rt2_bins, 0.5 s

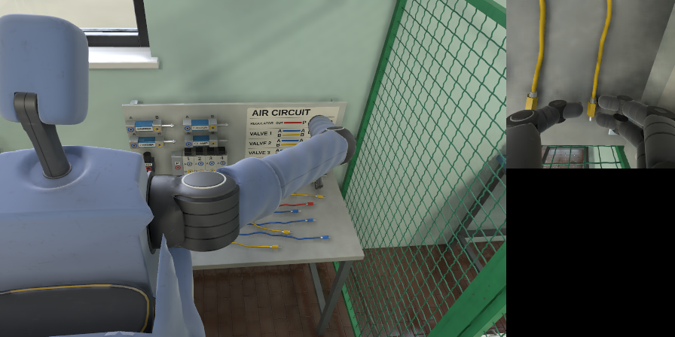R 842 -755 14, 8 -14 -99, 100 4 8, 21, tips 0 -23 159, 15 21 160, -15 19 159. Base. Camera -427 -253 1289, 73 -11 -68, -10 -99 5

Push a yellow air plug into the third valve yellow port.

0 128 128 121 128 128 128 211 128 128 128 128 128 128 128 130 128 128 128 128
